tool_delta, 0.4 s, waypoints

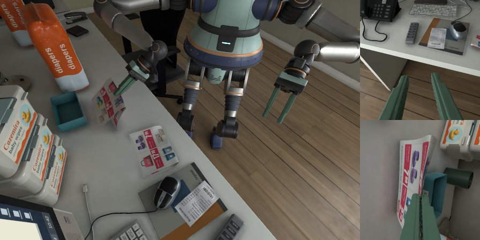R -221 533 564, -69 62 -38, -54 -79 -29, 2. L 313 458 400, -42 62 -67, -84 1 54, 35. Camera 645, 3 77 63, 100 -4 0

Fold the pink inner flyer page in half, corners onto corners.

R500454479500500500499 L501500500
